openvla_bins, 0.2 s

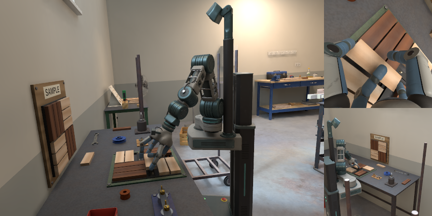R -55 235 964, -49 87 8, -16 -17 97, 140, tips 0 -79 157, 41 0 158, 0 80 157, 13 0 136. Base. Camera 467, -6 -98 -19

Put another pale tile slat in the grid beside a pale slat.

132 130 126 128 128 128 199 128 128 128 128 128 128 128 128 128 128 128 128 128 128 128
